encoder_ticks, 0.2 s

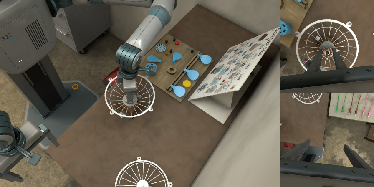R joints 104 52 -82 117 -73 103 -112, 508 -269 237, 0 0 -100, 0 -100 0, 128. L joints 93 37 -90 117 93 -90 -57, 528 142 105, 0 0 -100, 69 -73 0, 38. Torso joints 643. Base. Camera 841 -210 952, -29 40 -87, 78 63 3
3229,2640,1121,3379,1213,3221,768,128,3112,2464,1023,3374,3109,1018,1404,38,643,0,0,2048

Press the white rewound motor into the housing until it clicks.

3230,2639,1121,3378,1214,3222,768,128,3101,2464,1012,3375,3093,1030,1405,0,643,0,0,2048
